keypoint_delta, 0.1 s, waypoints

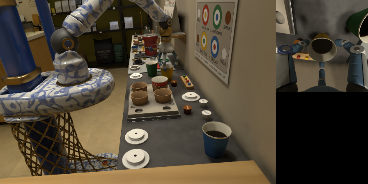R 140 363 1086, 0 100 0, 35 0 94, 79, tips 0 -47 147, 42 24 147, -42 24 147. Base. Camera 453, -4 43 90, 100 9 0

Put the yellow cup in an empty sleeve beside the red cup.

R500500500506500518494500482t500502500i495497500m505498500 B500500500
